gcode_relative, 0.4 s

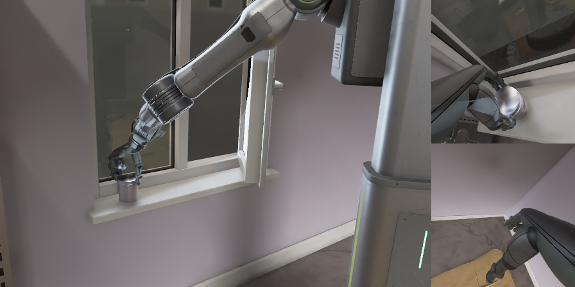R 687 -492 515, -1 0 -100, 100 0 -1, 114, tips 18 -13 147, 25 124 148, 5 125 149, -15 125 145, -33 123 122. L 374 846 86, 2 -1 -100, -34 -94 0, 73, tips 18 -8 148, 29 -100 149, 8 -98 148, -12 -51 67, -26 -49 61. Camera -957 330 635, 95 14 -28, 15 -99 4

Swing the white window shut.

T2 G91 G1 X0.0 Y0.0 Z0.0 A0.0 B0.0 C0.0 S95.3
T2 M100 (thumb) 0.0 8.6 0.0
T2 M100 (index) -1.0 -12.0 0.1
T2 M100 (middle) 0.0 -13.0 0.7
T2 M100 (ring) 0.2 2.7 6.8
T2 M100 (little) 0.3 2.2 4.9
